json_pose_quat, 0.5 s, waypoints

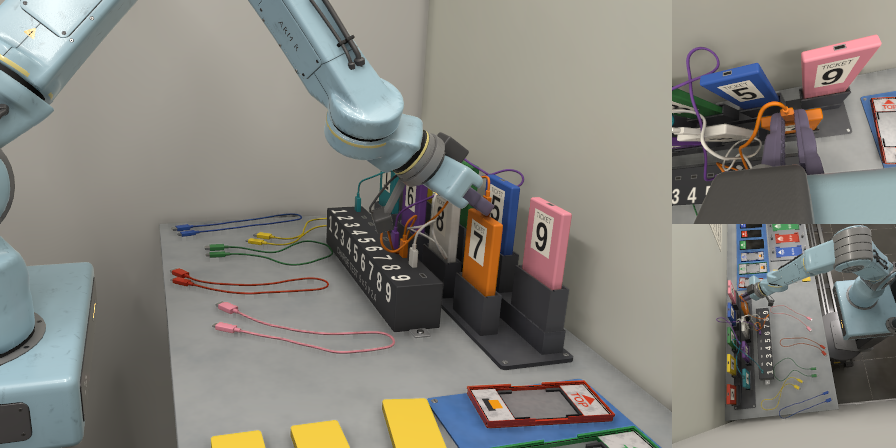R 665 26 973, 82 0 -58, -1 -100 0, 11. Base. Camera 254 -732 1212, 27 91 -31, 96 -27 3
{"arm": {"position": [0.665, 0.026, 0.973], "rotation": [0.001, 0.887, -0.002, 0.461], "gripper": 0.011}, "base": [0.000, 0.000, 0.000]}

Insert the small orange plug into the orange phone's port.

{"arm": {"position": [0.664, 0.027, 0.973], "rotation": [0.001, 0.892, -0.005, 0.453], "gripper": 0.021}}
